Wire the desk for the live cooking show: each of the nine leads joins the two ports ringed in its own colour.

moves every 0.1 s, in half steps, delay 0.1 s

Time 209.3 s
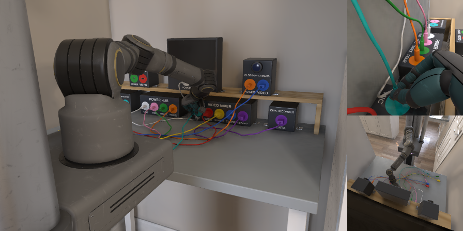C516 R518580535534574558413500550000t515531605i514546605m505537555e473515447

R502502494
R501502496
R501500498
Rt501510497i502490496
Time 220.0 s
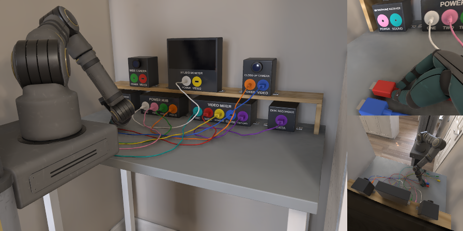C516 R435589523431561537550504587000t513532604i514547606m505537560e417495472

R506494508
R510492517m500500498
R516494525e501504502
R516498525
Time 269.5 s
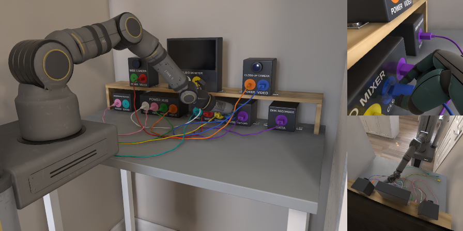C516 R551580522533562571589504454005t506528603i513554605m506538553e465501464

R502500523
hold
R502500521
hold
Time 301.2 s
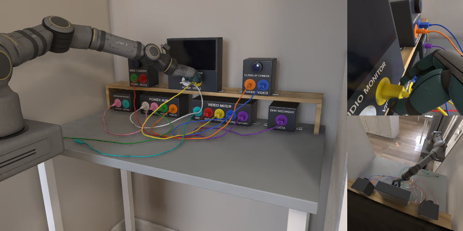C516 R518548535535561571587508451016t513520604i513560605m505537562e413499474

R464440444500496500500
R445448428500492500500
R426466417500486500500
R413482411500482500500
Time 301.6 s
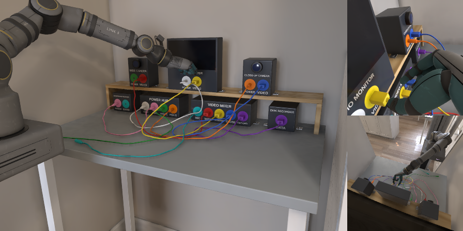C516 R510539524533560573588507454016t513520604i513560605m505537562e406481468

R404494413499478502500
R403500417499474502500e493398392
R406504430500470500500e501418392
R408508443500466500500
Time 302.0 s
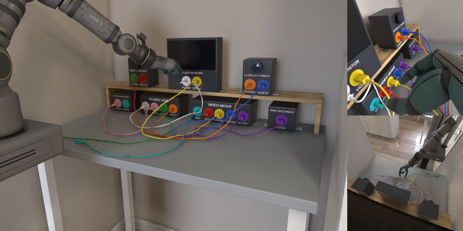C516 R494538510523560576594507466016t513520604i513560605m505537562e404463451

R413512461500462500500
R418514473500458500500
R421518486500454500500
R423520493500452500500
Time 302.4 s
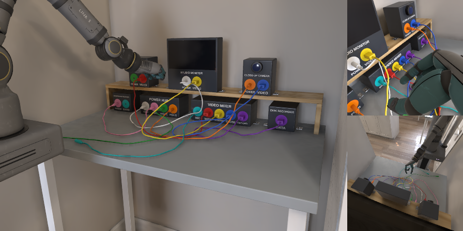C516 R480541505505560580599507488016t513520604i513559605m505537562e406457438

R424522497500452500500
R424524497500450500500
R424524497500450500500
R424526497500450500500
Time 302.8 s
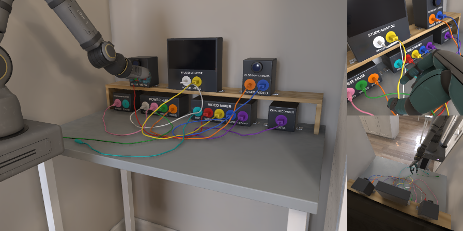C516 R466544504484560578599506516016t513520604i513559605m505537562e408456434

R424526497500452500500
R423524499500452500500
R425524500500452500500
R425524500500450500500
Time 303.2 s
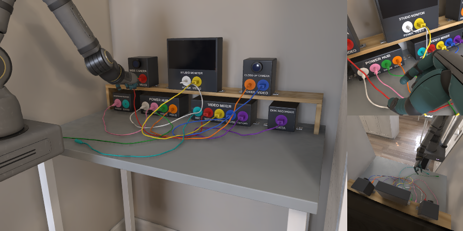C516 R452548504463561571590505543016t513520604i513559605m505537562e410456434

R425526500500450500500
R424528497500452500500
R422532497500452500500
R421536494500452500500
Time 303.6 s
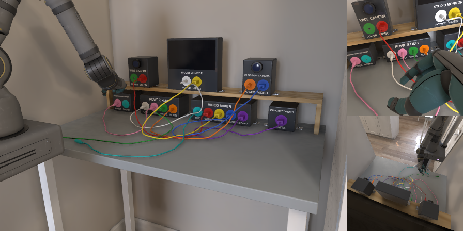C516 R439553503445561558575505566016t513520604i513559605m505537562e413458437

R419542494500452500500
R417546491500450500500e518526540
R413550490500450500500e517530544
R414552488500452500500e516532546
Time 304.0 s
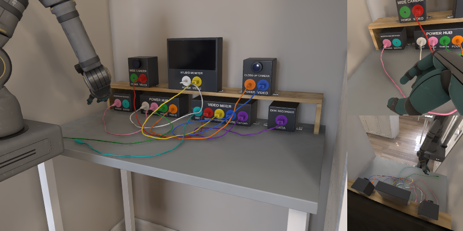C516 R426560501433561543557505582016t513520604i513559605m505537562e415461441

R413554486500452500500
R415556486501452498500
R420562488501456498500
R434566490500464500500
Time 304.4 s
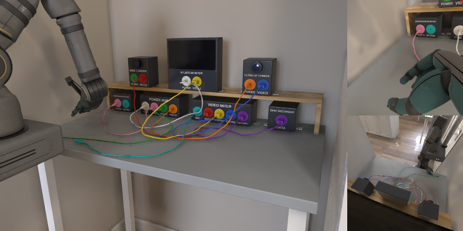C516 R410570498424562520529504596016t513520604i513559605m505537562e419468451

R457564492500476500500
R478556496
R492538498
R500522500
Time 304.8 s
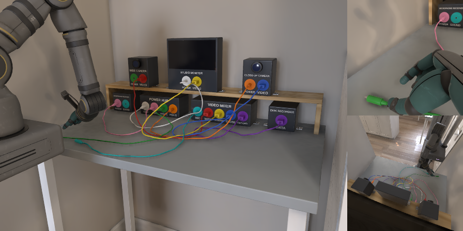C516 R404579497422562512518504598016t513520604i513559605m505537562e421475456

R502510501
hold
hold
hold
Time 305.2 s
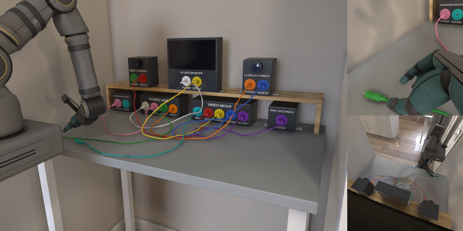C516 R404581497422562512518504598016t513520604i513559605m505537562e423477458

hold
hold
hold
R502498501
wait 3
R484512504t500504500i500496500
R469524506t501510498i501489497m500500499
R456532508t500501500i500498500m500499500
R456532508t500506499i500493499
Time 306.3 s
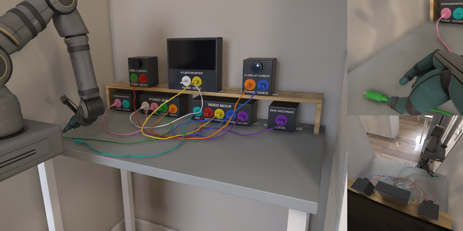C516 R401583497422562512518504598008t513525604i513553604m505537562e422480460

R465528507500502500500t502518494i503482494m500500498
R476524504t500501500i500498500m500501500
R487518503t499494502i498508502
R491510502i498511503m500500501
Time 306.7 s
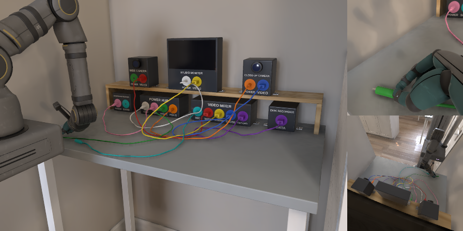C516 R395588498422562513519504598000t514532602i515546603m505537561e422483462

R496504501i499506501
R498502499
hold
hold
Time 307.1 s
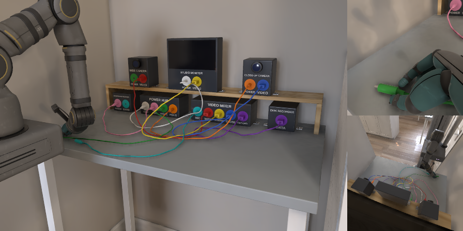C516 R395589499422562513519504598009t512524604i513554605m505537562e422484463

Rt500499500i499502500
hold
Rt500505500i500497500
hold
Rt500505500
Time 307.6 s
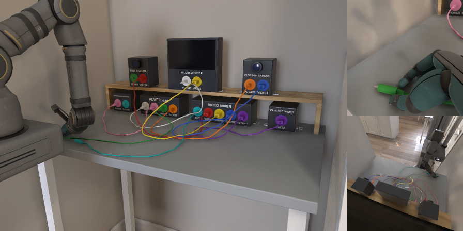C516 R395589499422562513519504598007t513526605i513554605m505537562e422484463

Rt500505500i500496500
Rt500505500i500496500
Rt500505500i500496500
Rt500503499i500497499
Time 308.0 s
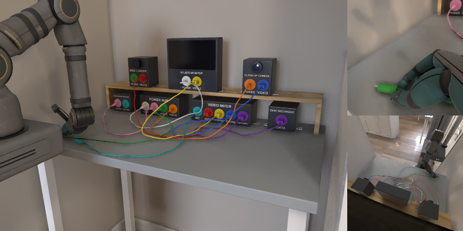C516 R395589499422562513519504598001t513530605i513551606m505537562e422484463

Rt500506497i501493497m500500498
R500500500m500500497
R500494500t500507498i501494499
R502484501t500505499i500498500m500500497
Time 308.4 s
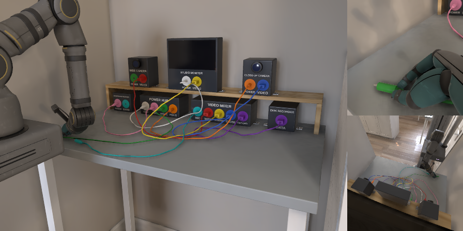C516 R395589499422562513519504598000t513532604i514548605m505537560e422484463

R502474501t500504500
R502470501i500497499m500500498
R500472500
R500478500
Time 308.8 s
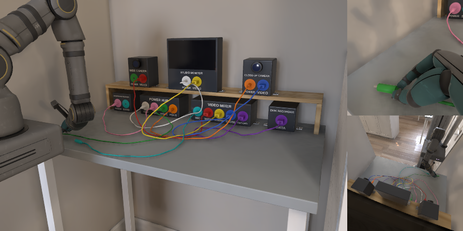C516 R395585499422562513519504598000t513532605i513549605m505537557e421480460

R500484500
R502490501
hold
hold
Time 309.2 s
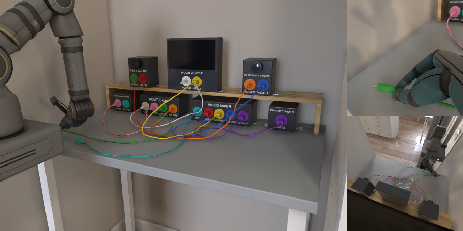C516 R395583499422562513519504598000t513533605i513549605m505537557e420478459

hold
R503492511499516502500
R504484522501532504500
R504478528501544504500
R506476531499548504500
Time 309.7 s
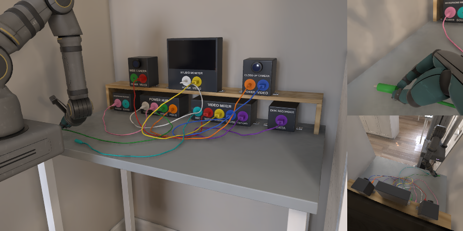C516 R395582500423561518526504596000t513533605i513549605m505537557e420477459

R505476533499550504500e472478496
R505476533498550506500
R509476534500550506500
R511476534500550506500
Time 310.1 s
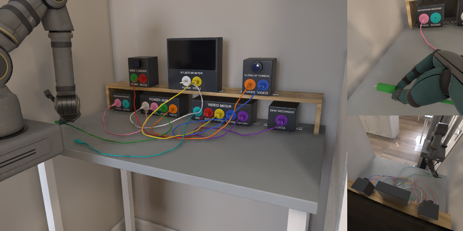C516 R396577507430559541555506583000t513533605i513549605m505537557e415472458

R515474535500550506500
R519472536500550506500
R522470539500550506500
R524468540500550506500
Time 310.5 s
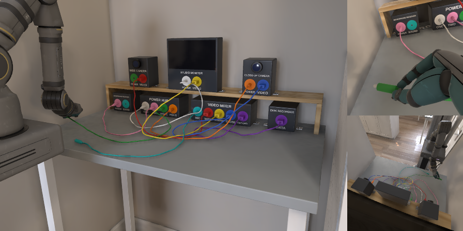C516 R399573514443556560576509565000t513533605i513549605m505537557e410469456

R528468541500550508500
R532466540500550508500
R536466541500550508500t501503498
R538464542500550508500
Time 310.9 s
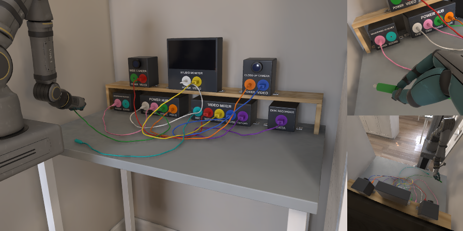C516 R404568521460555574591512540000t513533605i513549605m505537557e405466454

R537464544500550508500
R537464544500550508500
R538464542500550508500
R539464544500550508500
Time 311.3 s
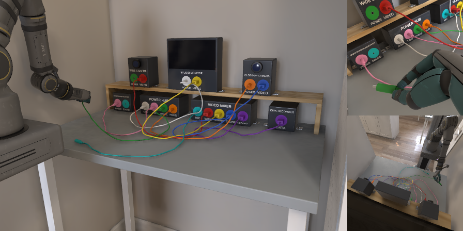C516 R411562529480553582598517513000t513532604i513549605m505537557e401464453

R537464544500550508500
R539466544500550508500
R539466544500548508500
R545466548502546509500
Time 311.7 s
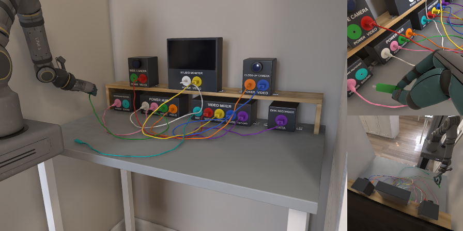C516 R418556537501553585597521485000t513532604i513549605m505537557e398465455

R555468555499540510500
R567470563499534510500
R584474571499526510500
R594478579500520508500
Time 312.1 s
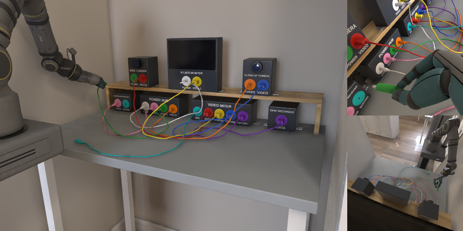C516 R426551545516553583591526466000t513532604i513549605m505537557e399467458

R599484584500514508500
R593490582500508508500
R570498568501504504500
R547504548t501504499i500496499
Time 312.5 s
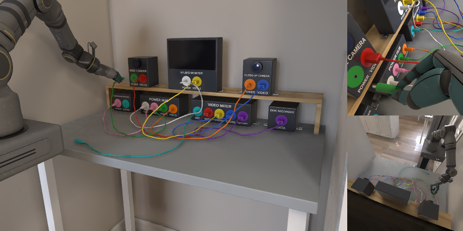C516 R441548559521555581585530457000t513532604i513549605m505537557e406476464

R523506529t502505499i501495498m500500499
R512504516t501504499
R505502505500500500500t501503499i501497499
hold
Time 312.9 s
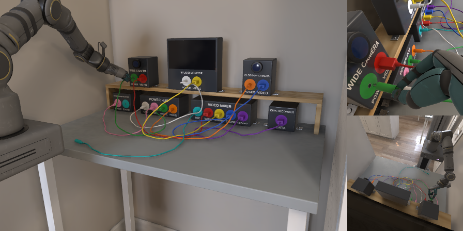C516 R447549565522555581585531457000t514532604i513548605m505537557e408482468

hold
Ri500497499m500500501
hold
hold
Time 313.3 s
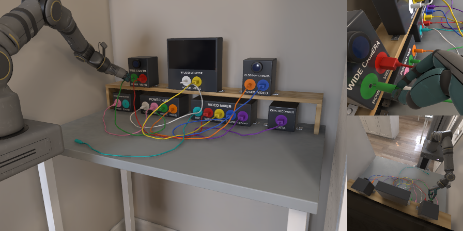C516 R447549566522555581585531456000t514532604i514549605m506537557e408483468

R501504502498502501500
R501506504497502503500
R501508504495504503500
hold
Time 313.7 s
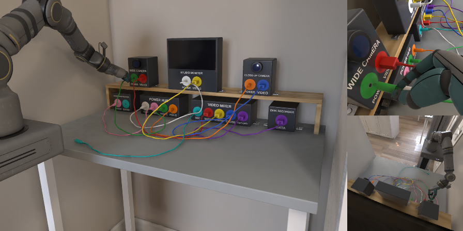C516 R447550566522556580584531456000t514532604i513549605m506537557e408484469

R502502501498502501500
hold
hold
hold
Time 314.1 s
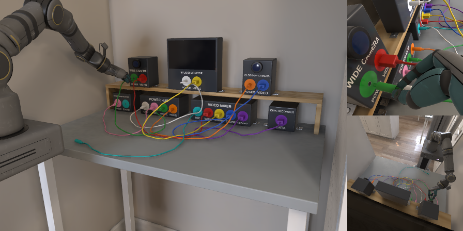C516 R447551566522558579583531454000t514532604i513549605m506537557e409485470

R503492503493498504500
R505488505485496508500
R506488508
R507492510
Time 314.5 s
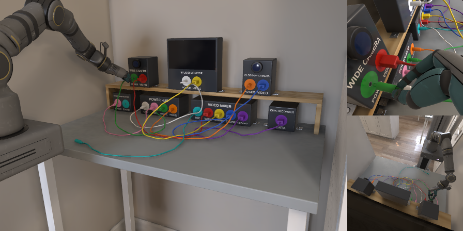C516 R447550567520562576583531454000t514532604i513549605m506537557e410486470

R507496512498500501500
R507498512
R506498510
hold
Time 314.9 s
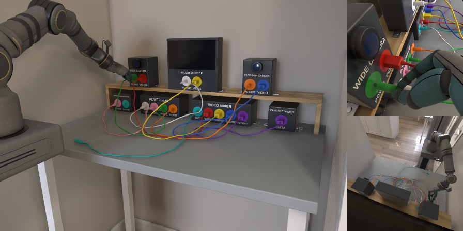C516 R448549569519564575583531453000t513533604i513549605m506537557e410489471

Rt501504499i501495498m500500499
Ri501494498
Rt501505499m500500498
hold
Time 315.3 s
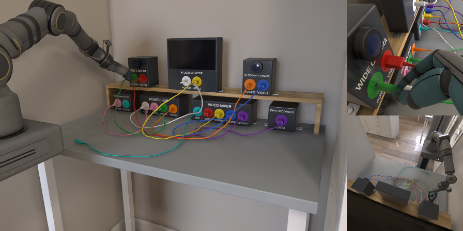C516 R448549569519564575583530453000t513532604i513549605m506537557e410489471

R504500507
R509500513m500500501
R511500520
R514500525
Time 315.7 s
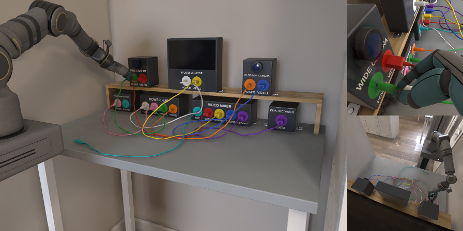C516 R448549570519564574583530453000t512533604i513549605m506537556e410491472

R512502522t503505498
Rt502506498
R507504512
R500506500
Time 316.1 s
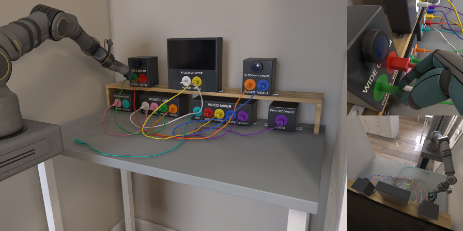C516 R450548571519564574583530453000t508533603i513550605m506537557e410493473

R497506495t506505499i501492498
R498506491
R498504491
hold
